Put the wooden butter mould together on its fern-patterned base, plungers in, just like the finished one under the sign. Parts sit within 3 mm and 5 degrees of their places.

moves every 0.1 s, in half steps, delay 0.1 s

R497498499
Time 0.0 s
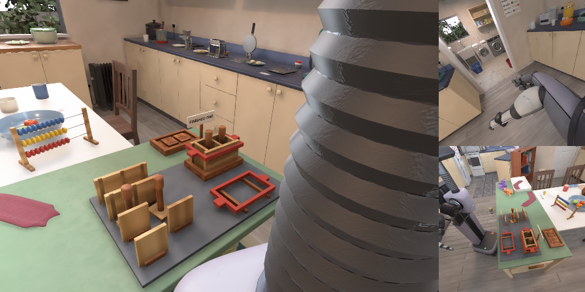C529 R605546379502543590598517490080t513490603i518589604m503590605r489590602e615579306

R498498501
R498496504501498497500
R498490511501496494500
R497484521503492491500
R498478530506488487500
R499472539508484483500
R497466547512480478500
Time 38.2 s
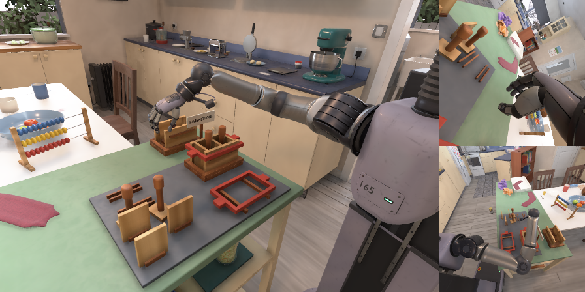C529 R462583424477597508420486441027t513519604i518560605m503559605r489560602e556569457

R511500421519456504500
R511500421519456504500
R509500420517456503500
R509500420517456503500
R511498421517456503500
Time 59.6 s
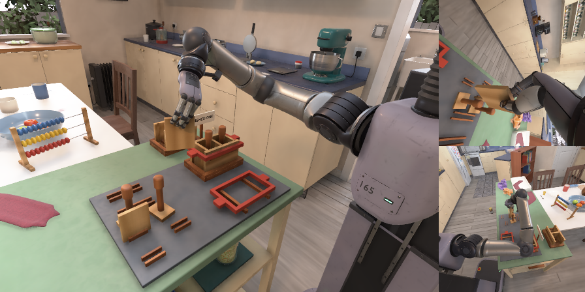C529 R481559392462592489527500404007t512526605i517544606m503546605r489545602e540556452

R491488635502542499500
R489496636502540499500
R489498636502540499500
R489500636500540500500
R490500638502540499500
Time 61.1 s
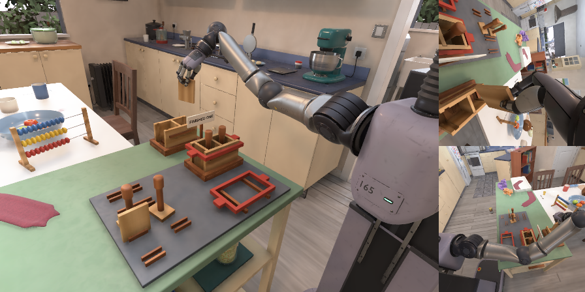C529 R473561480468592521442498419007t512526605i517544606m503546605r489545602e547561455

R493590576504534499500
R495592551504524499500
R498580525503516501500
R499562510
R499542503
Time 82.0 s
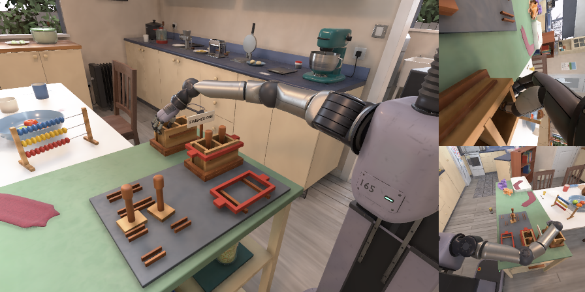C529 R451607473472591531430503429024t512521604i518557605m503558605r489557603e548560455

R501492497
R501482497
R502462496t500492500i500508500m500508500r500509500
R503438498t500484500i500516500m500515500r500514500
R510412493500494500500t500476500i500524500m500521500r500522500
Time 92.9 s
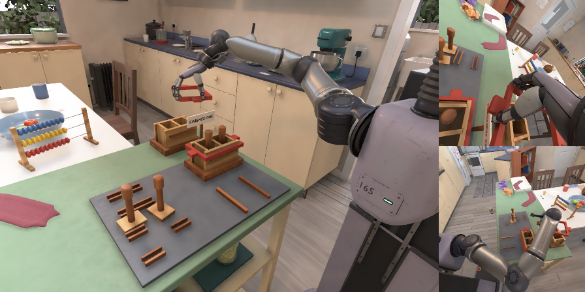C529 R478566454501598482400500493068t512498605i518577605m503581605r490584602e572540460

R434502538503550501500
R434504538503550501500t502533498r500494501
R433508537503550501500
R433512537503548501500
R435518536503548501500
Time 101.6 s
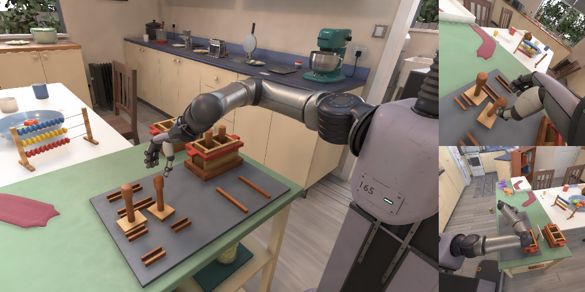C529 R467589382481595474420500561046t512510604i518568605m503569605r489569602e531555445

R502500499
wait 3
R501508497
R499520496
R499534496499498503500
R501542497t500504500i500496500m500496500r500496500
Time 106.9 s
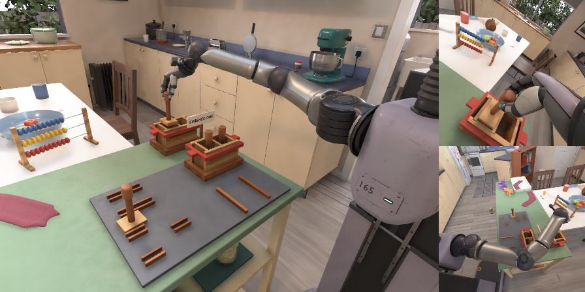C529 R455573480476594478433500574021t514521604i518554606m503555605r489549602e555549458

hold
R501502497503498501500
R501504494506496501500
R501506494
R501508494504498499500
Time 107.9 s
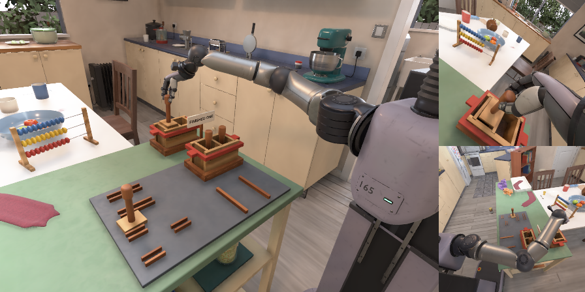C529 R455576480476595480432498573021t513521605i518554606m503555605r489549602e556549458

R501506497
hold
R501500497t501504499i499497499
hold
hold
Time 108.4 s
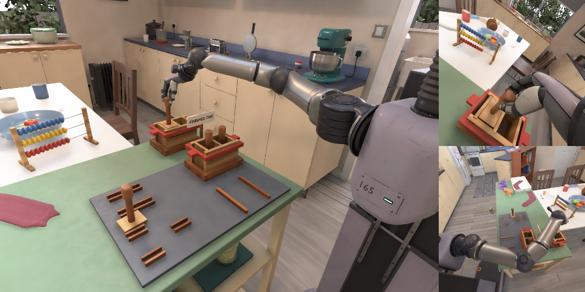C529 R455578480476595480432498573021t513521605i518554606m503555605r489549602e556549458

hold
hold
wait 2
R499512498
R498526497
R498548497
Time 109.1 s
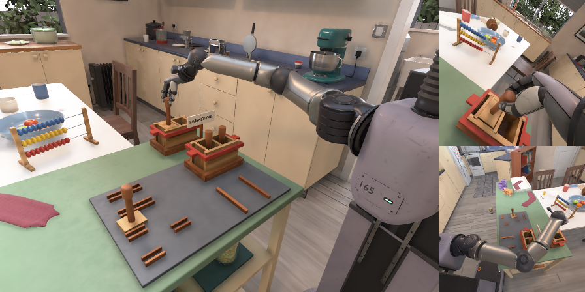C529 R455580480476595480432498573021t513521605i517554606m503555605r489549602e556549458

R501562497501500497500
R501564497
R501556497
R501540497
R501526497
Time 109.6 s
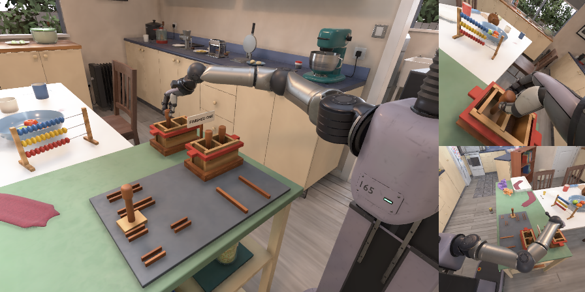C529 R455592480477595480432499573021t513521605i517554606m503555605r489549602e556550458

hold
Rt500503499i500498499
Rt500501500i500499500
R501498497t500499500i500501500m500501500r500501500
Rt500498500i500502500m500502500r500503500
Rt500496500i500503500m500504500r500504500
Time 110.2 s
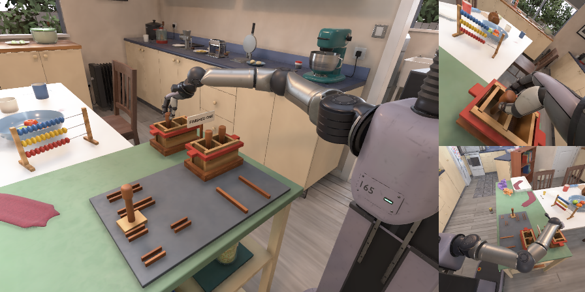C529 R455594480477595481432499573023t513520605i517555606m503556605r489550602e556550458

Rt500495500i500505500m500505500r500505500
Rt500493500i500509500m500508500r500510500
Rt500495500
Rt500497500r500509500
Rr500507500
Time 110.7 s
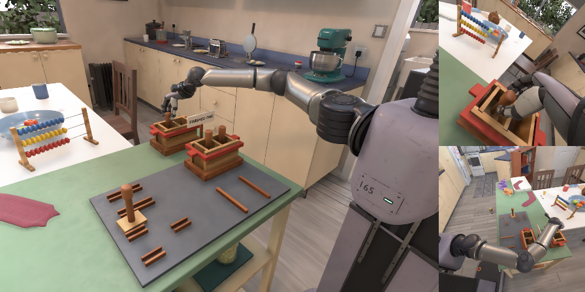C529 R455594479477595481432499573038t513513605i518564606m503564605r489560602e556550458

R501492497
R501484497t500501500
R500466493t500497500i500503500m500504501r500504500e497492499
R499444484500498500500e499486498
R499436458500494500500i500503500m500503500r500503500e500490500
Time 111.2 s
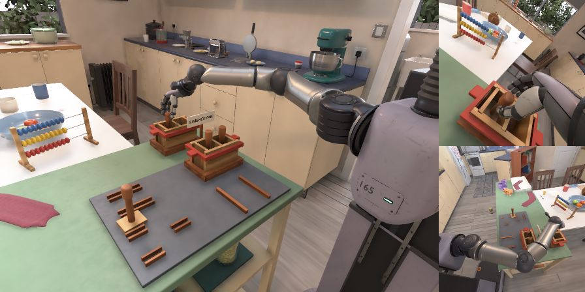C529 R455590479477595481432499573042t513512605i518566606m503567605r489567602e556550458

R496444421500490500500
R494460392498484501500
R493478373498482501500
R493492366498480501500
R494496363498480501500
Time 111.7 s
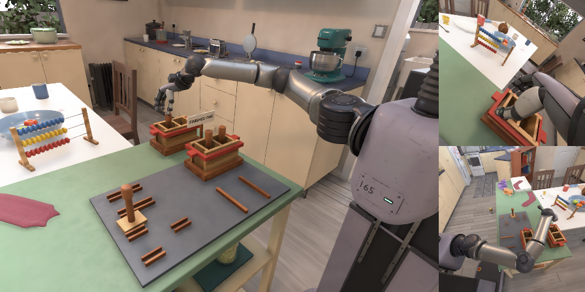C529 R454582458479595478424499565046t512510605i518568606m503569605r489569602e556548458

R492498364497478502500
R492498364496478501500
R494500363497478499500
R494498363497478499500
R494498363498478501500
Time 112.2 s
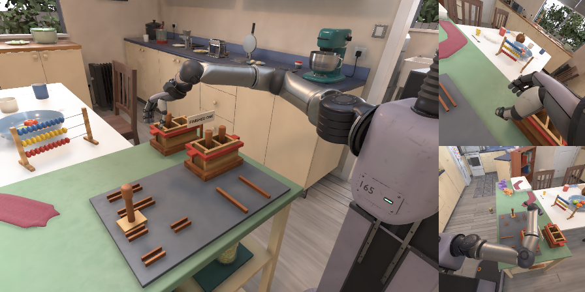C529 R453582429483595473415499553046t512510605i518568606m503569605r489569602e551550456

R492498364498478501500
R492500364498480501500
R492500364497480499500
R494498363497478499500
R495498365497478499500
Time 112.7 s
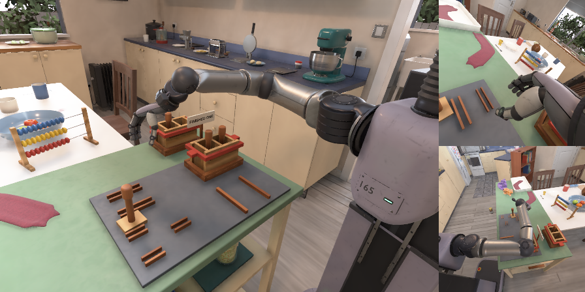C529 R451581400487594469408500539046t512510605i518568606m503569605r489569602e538552450

R494502367498478501500
R493506373498480501500
R496514388498484501500
R496526410497488499500
R499534436498492501500
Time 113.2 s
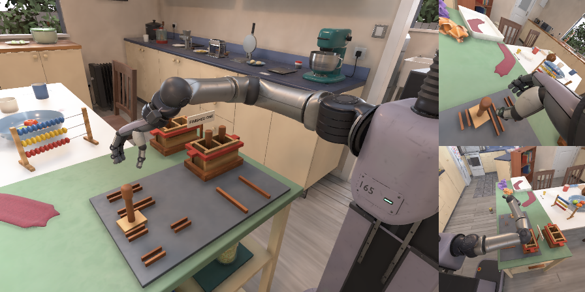C529 R450584375491594467404500526046t512510605i518568606m503569605r489569602e526554440

R500536464e486518483
R501528483e496518493
R503518493
R502510496
hold
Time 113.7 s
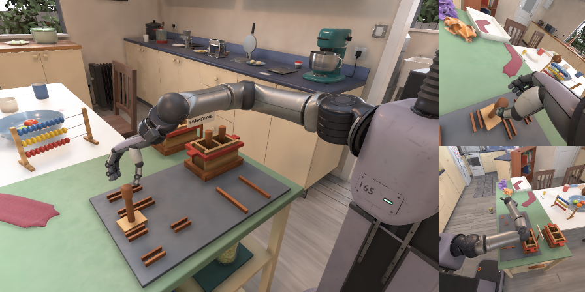C529 R450590371491594466403500524046t512510605i518568606m503569605r489569602e524557438

hold
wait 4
R503498501
hold
R503498501
hold
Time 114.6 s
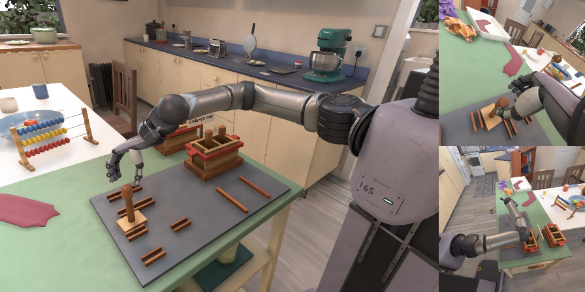C529 R450590371491594466403500524046t512510605i518568606m503569605r489569602e524557439

hold
R502508499
R504520499
R504532499
R502538499t500505500i500496500m500496500r500496500
R502534499t500506500i500495500m500495500r500495500
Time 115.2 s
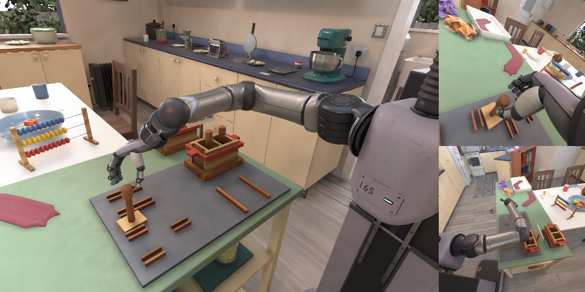C529 R450594371491594466403500524046t512510605i518568606m503569605r489569602e525558439

R502526499499500498500r500495500
Rt500501500i500499500m501500500r500496500
Rt500502500i500498500m500499500
R502500499i500498500m500497500
Rm500499500r500496500
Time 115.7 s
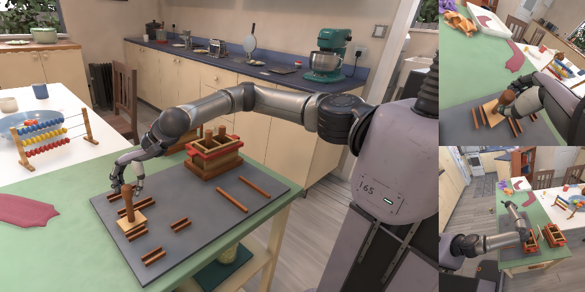C529 R450598371492594466403501524034t513516605i517563606m503563605r489562602e525558439

Rt500503500i500496500m500497500
Rt500505500i500494500m500495500r500495500
Rt500505500i500494500r500495500
Rt500505500i500494500m500495500r500495500
Rt500505500i500494500m500495500r500495500
Rt500503500i500498500m500495500r500495500
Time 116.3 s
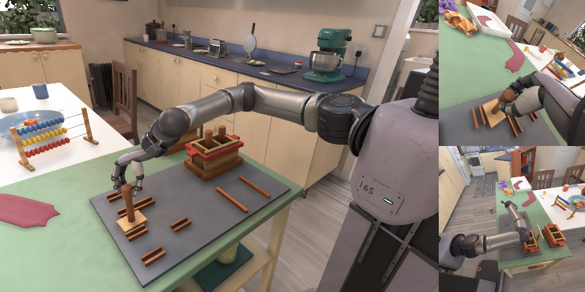C529 R450598371492594466403501524023t513521605i518556606m503557605r489555602e525558439

Rt500500499m500495500r500495500
Rt500504499i500495499m500500499r500495500
Rt500506499m500501500r500497500
Rt500506499
hold
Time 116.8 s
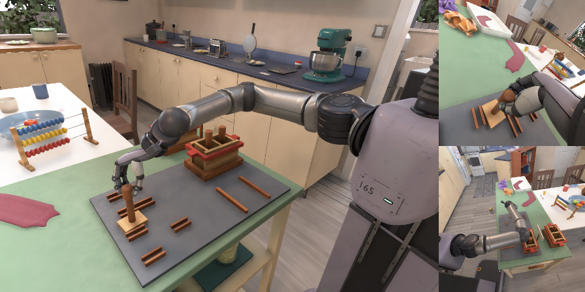C529 R450598371492594466403501524021t512521605i518555606m503555605r489548602e525558439

Rt501505499m500499500
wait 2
R502488499
R502476499
R502450499
R503426501500504500500
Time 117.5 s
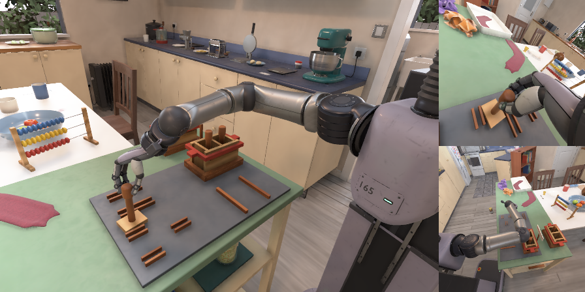C529 R450597371492594466403501524021t512521605i518555606m503555606r489548602e525558439

R502396503500514500500
R504374507500526500500
R505362516500536500500
R509360528500542500500e480474477
R513372549500544500500e487476484
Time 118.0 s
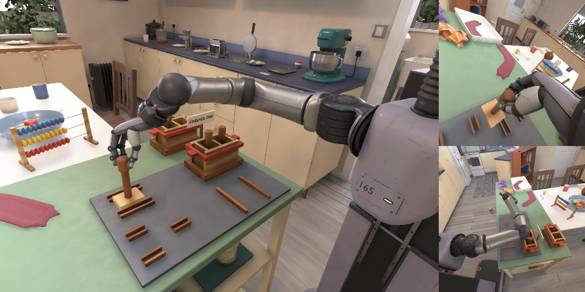C529 R450573373487593467408501539021t512521605i518555606m503555606r489548602e522552436

R517390573500544500500e498480497
R520426599501546502500
R522458622503546501500
R524484635502546499500
R523494638500546500500
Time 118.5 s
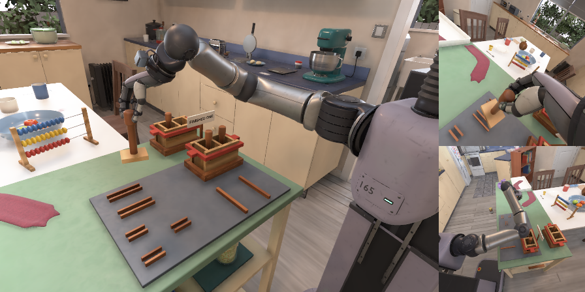C529 R453555392476593473426500567021t512521605i518555606m503555606r489548602e526550440

R525498639500546500500
R523498638502546499500
R523498638502546499500
R523498638502546499500
R523498638501544502500
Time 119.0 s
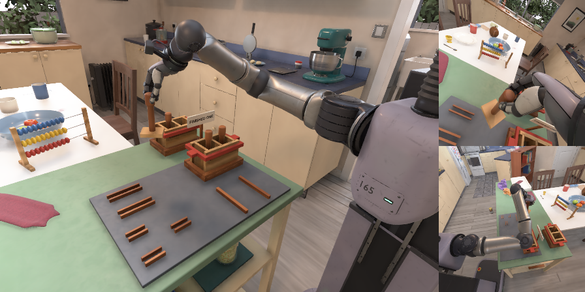C529 R457555422469594482452501588021t512521605i518555606m503555606r489548602e537550449

R523498638501544502500
R523498638502546499500
R523498638502546499500
R523500638502546499500
R523500638500546500500
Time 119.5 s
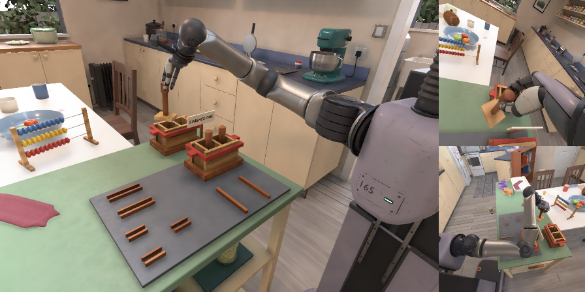C529 R461555449466594492480500598021t512521605i518555606m503555606r489548602e543551453

R523500638500546500500
R521504634503546501500
R519526624503544501500
R516550609503542501500
R513570578503534501500e512500504
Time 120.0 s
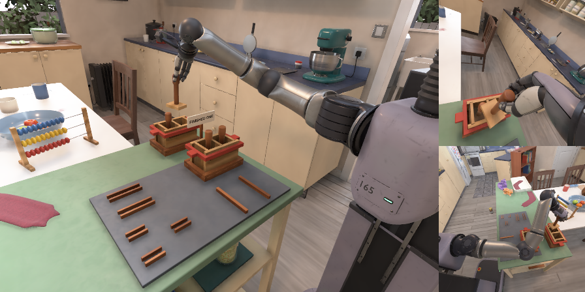C529 R466557481465594505516500599021t512521605i518555606m503555606r489548602e545551454

R509578549503524501500e514500507
R505568523500514500500e516498506
R503554508
R503534501500504500500
R502520499
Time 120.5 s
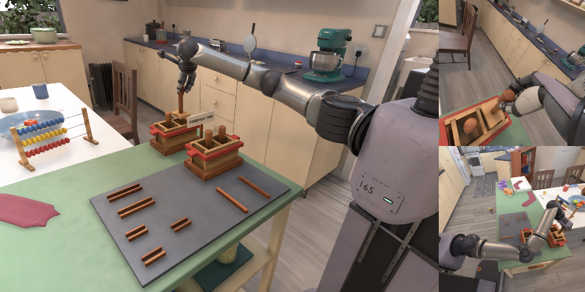C529 R467572490467594510530500595021t512521605i518555606m503555606r489548602e548551455

hold
hold
hold
hold
hold
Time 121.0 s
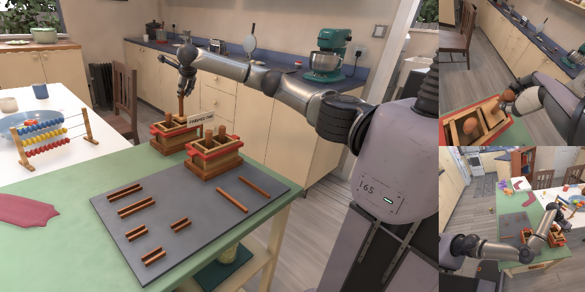C529 R467574490467594511530500595021t512521605i518555606m503555606r489548602e548551455

hold
R499498496
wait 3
R501496497
hold
hold
R501500497500502500500
R501502494499506498500
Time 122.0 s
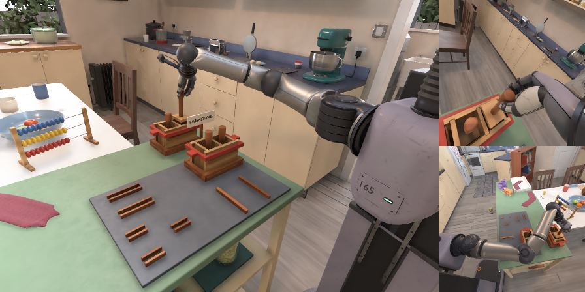C529 R467573490467594511530500595021t512521605i518555606m503555606r489548602e548551455

R501506494
R502506496501506497500
R502508499
R502510499
R501512497
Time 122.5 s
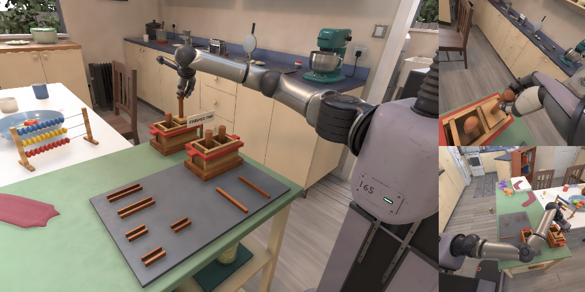C529 R467575490469594512534499594021t512521605i518555606m503555606r489548602e547551455

R501514497
R501510497
R502506499
R501502497
hold
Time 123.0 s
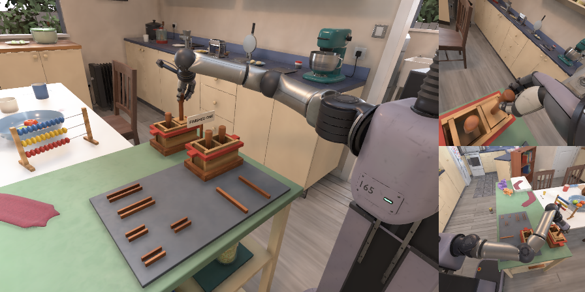C529 R467578490469594512534499594021t512521605i518555606m503555606r489548602e547551455

hold
hold
R501510497
R502526499
R503548498
